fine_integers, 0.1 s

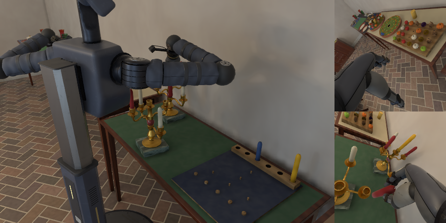R 446 -58 412, -2 -3 -100, 70 71 -4, 14, tips 14 28 124, 24 57 126, 6 57 125, -10 43 56, -22 42 51. L 200 579 423, 0 0 -100, -62 -78 0, 96, tips 15 12 123, 21 -106 124, 4 -106 125, -13 -107 122, -28 -104 102. Camera -570 -929 889, 67 59 -45, 65 -76 -3
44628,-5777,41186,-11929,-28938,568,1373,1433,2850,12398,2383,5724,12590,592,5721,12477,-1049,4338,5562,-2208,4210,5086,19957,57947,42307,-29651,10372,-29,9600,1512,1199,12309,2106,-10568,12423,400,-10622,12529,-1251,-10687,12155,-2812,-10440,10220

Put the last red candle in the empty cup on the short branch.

43402,-4097,39757,-11907,-28908,444,0,1721,4355,11984,2151,4699,12174,601,5194,12251,-1070,4305,5563,-2166,4206,5087,19988,57902,42328,-29654,10368,-35,9600,1512,1199,12309,2106,-10568,12423,400,-10622,12529,-1251,-10687,12155,-2812,-10440,10220
